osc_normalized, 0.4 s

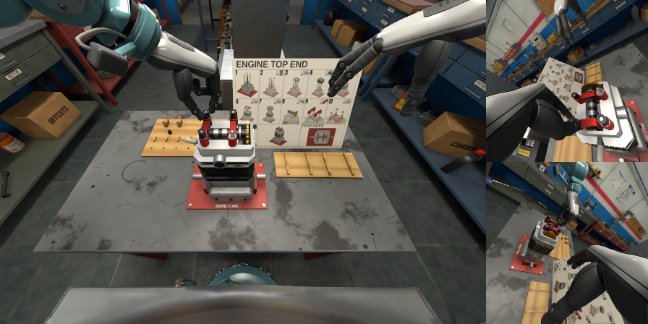R 431 -216 329, 0 0 -100, 50 87 0, 96, tips 16 -12 123, 21 105 124, 4 106 126. L 464 79 281, 0 0 -100, -57 82 -1, 5, tips 22 -33 124, 15 -61 126, 7 -45 62. Base. Head 0 55. Camera 181 0 495, 57 0 -82, 0 -100 0

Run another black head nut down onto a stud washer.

[0.000, 0.000, 0.000, 0.000, 0.000, 0.000, -0.99, 0.000, 0.000, 0.000, 0.000, 0.000, 0.000, 0.000, 0.000, 0.000, 0.000, 0.000, 0.000, 0.000, 0.000, 0.000, 0.74, -0.031, 0.029, 0.000, 0.000, -0.038, -0.006, 0.000, 0.007, 0.038, 0.000, 0.000, 0.000, 0.000, 0.000]
